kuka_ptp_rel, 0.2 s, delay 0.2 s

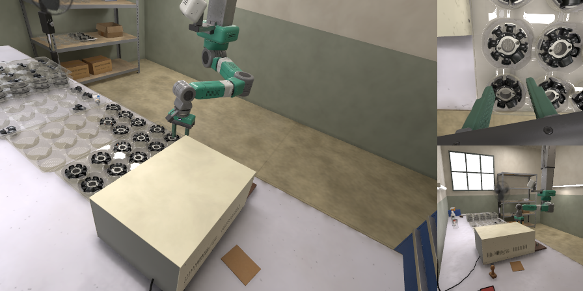R joints -63 89 87 86 -88 -93 -38, 528 202 114, 0 0 -100, 27 -96 0, 48. Torso joints 14. Base. Camera 1258 754 760, -73 -35 -59, -53 83 17

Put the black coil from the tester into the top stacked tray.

PTP_REL {A1 -0.53, A2 -0.38, A3 0.01, A4 -8.06, A5 0.98, A6 0.20, A7 11.96}
